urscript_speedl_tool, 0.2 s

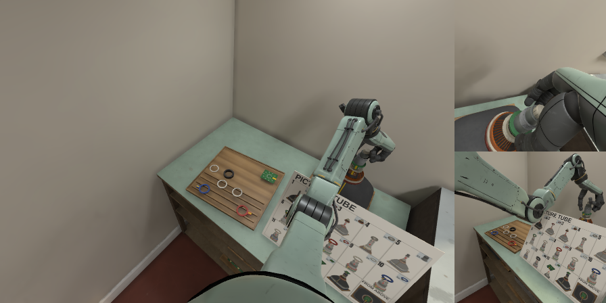R 512 571 514, 1 100 2, 100 -1 3, 53, tips 19 20 149, 31 92 150, 8 93 150, -14 48 79. Base. Camera 819, 0 72 69, 100 0 0

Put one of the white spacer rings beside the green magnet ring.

speedl(in_tool([0.001, -0.016, -0.209, 0.00, 0.00, 0.00]), a=5)
rq_move(143)
set_thumb([-0.004, -0.009, 0.000])
set_index([0.005, 0.005, 0.000])
set_middle([0.000, 0.000, 0.004])
set_ring([0.000, -0.005, 0.006])
set_base([0.000, 0.000, 0.00])
